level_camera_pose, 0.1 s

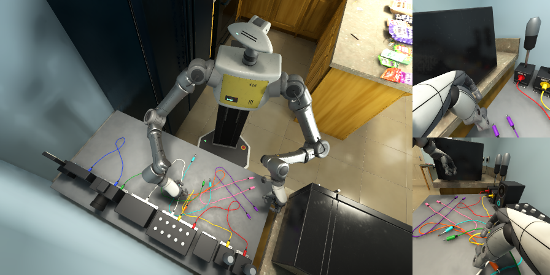R -80 1139 288, 40 87 29, 56 1 -83, 10, tips 17 32 122, 18 70 123, 7 47 80, -11 43 71. L 363 1064 180, -31 93 -21, -57 0 82, 10, tips 17 -32 122, 18 -70 123, 7 -47 80, -11 -43 71. Base. Camera 1229, 3 88 47, 100 -4 0
R480785322540587529556501417010t500500500i500500500m500500500r500500500 L591766295469593479443500582010t500500500i500500500m500500500r500500500 B500500500

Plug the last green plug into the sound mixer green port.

R490787321531587539577501436010m500500501 Lt500499500r500500499
